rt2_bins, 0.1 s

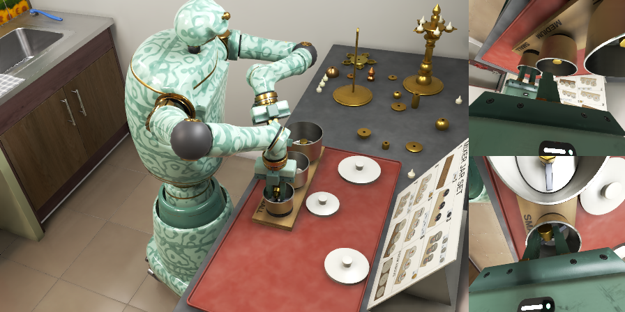R 406 -260 72, 0 0 -100, 100 0 0, 25. L 387 -121 151, 35 -60 -72, 86 50 0, 0. Base. Camera 628 -1250 1061, -25 73 -63, 96 25 -9

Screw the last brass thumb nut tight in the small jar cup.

0 128 128 128 128 128 128 252 128 128 128 128 128 128 255 128 128 128
